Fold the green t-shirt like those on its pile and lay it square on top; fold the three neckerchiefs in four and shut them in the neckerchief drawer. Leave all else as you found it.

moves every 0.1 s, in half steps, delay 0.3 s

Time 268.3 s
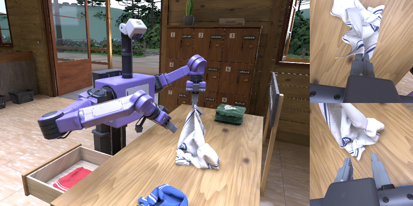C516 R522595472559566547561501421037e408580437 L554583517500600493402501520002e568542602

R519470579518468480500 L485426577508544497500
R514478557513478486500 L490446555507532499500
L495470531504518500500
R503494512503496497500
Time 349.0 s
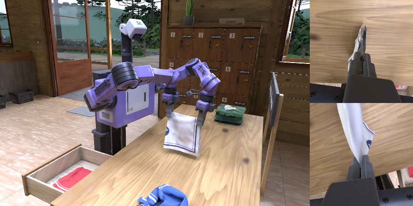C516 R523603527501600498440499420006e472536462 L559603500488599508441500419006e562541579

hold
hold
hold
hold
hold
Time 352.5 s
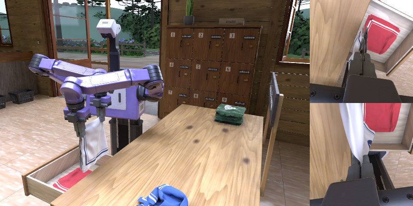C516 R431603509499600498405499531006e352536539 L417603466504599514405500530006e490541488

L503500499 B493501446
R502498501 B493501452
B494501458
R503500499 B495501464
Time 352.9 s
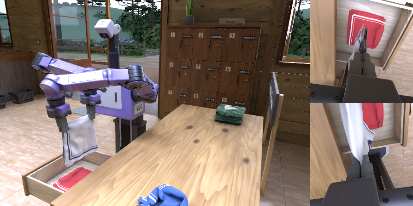C516 R418603516499600499412499548006e346536560 L396603477507599513412500547006e473541485

R503500499 B496501471
R503500499500498500500 L501500498 B497501478
B498501485
R503500499 L503500497 B499501491
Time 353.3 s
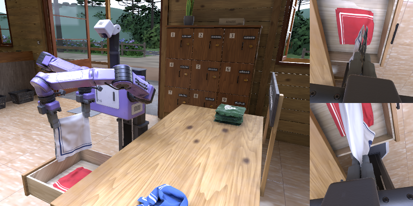C516 R411603522498600499418499557006e344536571 L386603485508599512418500557006e465541485

hold
hold
hold
hold
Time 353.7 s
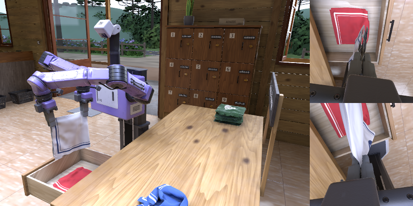C516 R408603525498600499420499561006e344536577 L381603489509599512421500561006e460541485

hold
B500500500
hold
hold
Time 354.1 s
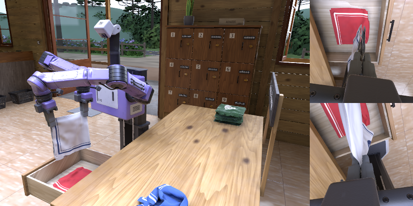C516 R408603524498600499420499561006e344536577 L381603489509599512421500561006e460541485

hold
hold
hold
hold
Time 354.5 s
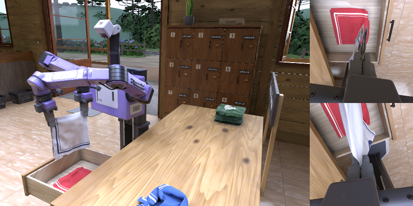C516 R408603524498600499420499561006e344536577 L381603489509599512421500561006e460541484

hold
hold
hold
hold
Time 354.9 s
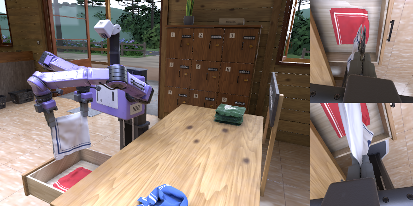C516 R408603524498600499420499561006e344536577 L381603489509599512421500561006e460541484

hold
R519514487500496500500 L525514483500496500500
R539528474500492500500 L550528468500492500500
R557540462500488500500e544524443 L573538452500488500500e570512468
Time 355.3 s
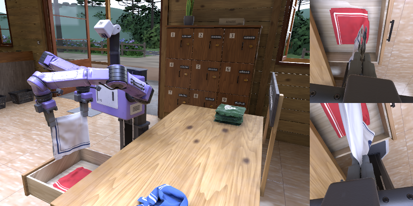C516 R408603524498600499420499561006e344536577 L381603489509599512421500561006e460541485

R564544457500486500500e548528438 L581542447500486500500e577518467
R566544458500486500500e550532439 L582544445500486500500
R563544459500486500500e553532443 L581544449500486500500
R562544460498486499500e556534446 L580544451500486500500
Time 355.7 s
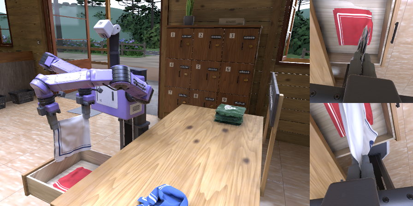C516 R414607520498600499418499557006e350539569 L389607484508599512418500557006e469543480

R563544459498486499500e556538449 L581544449500486500500
R564544457498488499500 L581544447501486498500
R561546458498488499500 L578546450501486498500
R550552468497492497500 L562550460498490495500
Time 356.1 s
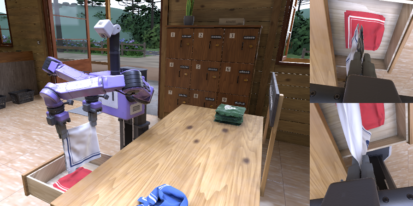C516 R424614513498600499414499550006e359544560 L401614475507599513414499550006e482547476

R539558478494494493500e520542476 L545556474497494492500
R528562487493498490500e504546482 L532560484494498489500
R523562489494498489500 L523562489494500489500
R522562490494500489500 L523564489494500489500
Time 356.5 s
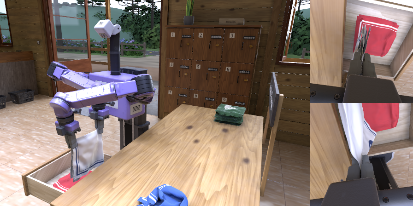C516 R434622507499600499411500545006e366550554 L413622467507599513410500544006e490550475

R523564489494500489500 L523564489494500489500e491524491
R525564489494500489500 L525564489494500489500
R522562490494500489500e498546490 L522562490494500489500
R517550492495500491500 L516550494
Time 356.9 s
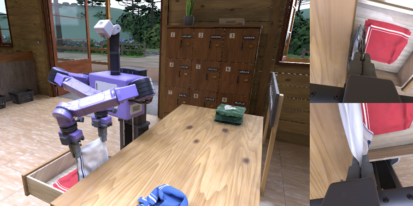C516 R437631505504600496411505544006e367555552 L417631465512599511410506544006e489552474

R509538495 L509538495
R503530497 L505530498
R499524502 L500524500
R483520508499500497500 L485518509498500499500
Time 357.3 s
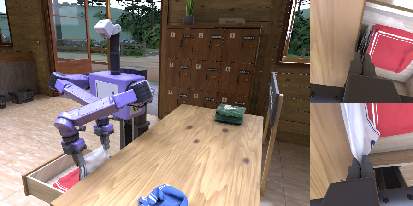C516 R441641503510599493411512544006e367562550 L420641463518598508411513543006e487556473

R466514517498500495500 L466514517497500497500
R450508523e442502522 L452510524
R445508528496500494500e436504525 L444508527498500495500e437508504
R445514528498500495500e436508528 L444512527498500495500
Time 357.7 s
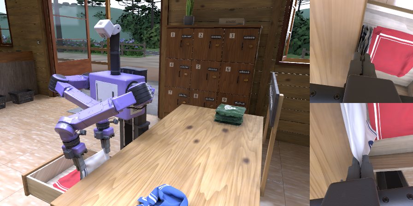C516 R441645503511599492411513544006e367564550 L421645463519598508411514543006e486557472

R448520527498500495500 L446520526496500494500
R449526525498500495500 L449526525
R449528525498500495500 L448530527495500496500
R452532524498500495500 L452534524498500495500
